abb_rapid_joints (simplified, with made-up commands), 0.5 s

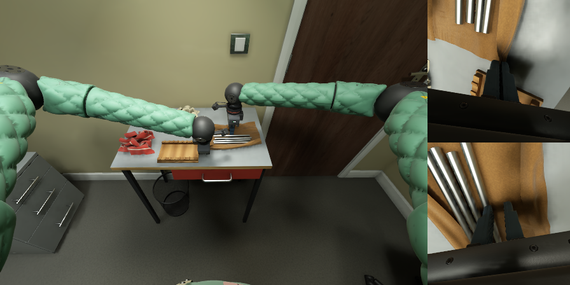R joints 84 34 -99 97 82 -77 -26, 789 -89 824, 0 0 -100, 100 1 0, 17. L joints 89 33 -112 120 51 -73 8, 682 38 825, 43 0 -90, -90 0 -43, 2. Torso joints 658. Base. Head 0 46. Camera 145 0 1418, 69 0 -72, 0 -100 0
T_ROB_R: MoveAbsJ [83.7,33.9,-99.4,97.3,82.3,-77.4,-25.8], v10, fine, tool0;
T_ROB_R: g_MoveTo 16.7;
T_ROB_L: MoveAbsJ [89.4,33.0,-112.0,120.3,50.6,-72.6,7.9], v10, fine, tool0;
T_ROB_L: g_MoveTo 2.0;
Set_torso [658.2];
Set_base [0.0,0.0,0.0];
Set_head [0.0,45.9];

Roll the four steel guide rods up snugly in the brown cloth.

T_ROB_R: MoveAbsJ [83.7,33.5,-99.2,96.4,82.5,-77.6,-26.5], v20, fine, tool0;
T_ROB_L: g_MoveTo 0.0;
